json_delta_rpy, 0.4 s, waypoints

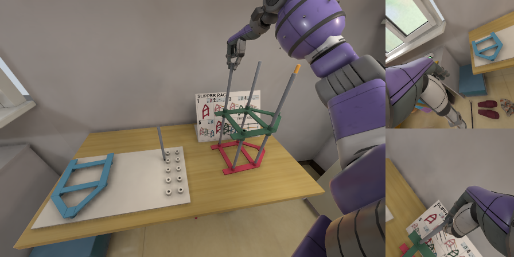R 534 -504 453, 5 0 -100, 100 -1 5, 1, tips 15 35 124, 18 57 126, 7 45 63, -10 43 56. L 294 457 365, 0 0 -100, -100 0 0, 96, tips 15 12 123, 21 -106 124, 4 -106 125, -13 -107 122. Base. Head -34 38. Camera 138 -48 592, 65 -44 -61, -56 -83 0

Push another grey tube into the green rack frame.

{"right": {"position": {"x": -0.3, "y": 1.3, "z": 12.8}, "rotation": {"roll": 0.0, "pitch": 0.5, "yaw": 0.0}, "grip": 0.03, "thumb": {"thumb_x": 0.0, "thumb_y": -1.2, "thumb_z": 0.0}, "index": {"index_x": -0.1, "index_y": 1.2, "index_z": 0.0}, "middle": {"middle_x": 0.0, "middle_y": 0.0, "middle_z": -0.1}, "ring": {"ring_x": 0.0, "ring_y": 0.0, "ring_z": -0.1}}, "left": {"position": {"x": 0.5, "y": -0.6, "z": 0.1}}, "base": {"forward": 0.0, "left": -0.1, "turn_left": 0.0}}
